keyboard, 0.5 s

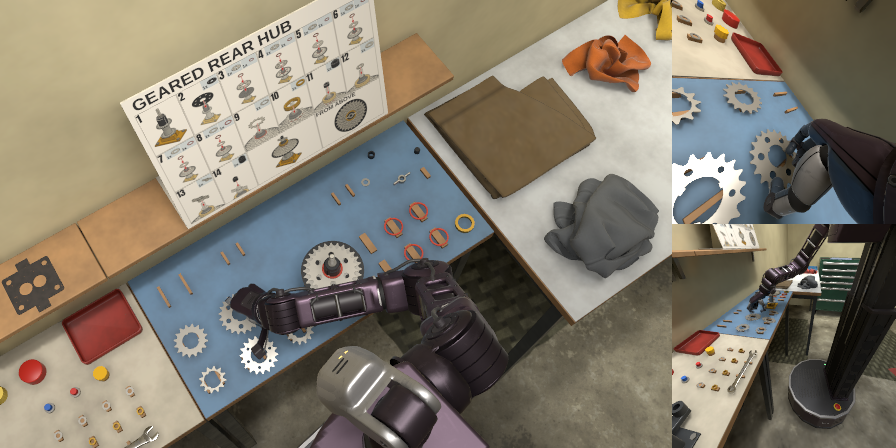R -186 1423 414, 0 100 0, -82 0 57, 21, tips 14 16 91, 14 62 92, 5 36 62, -8 33 55, -18 33 50. Base. Camera 2256, -1 92 40, 100 1 0

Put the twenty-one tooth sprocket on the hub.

> d3 f24 s1 q3
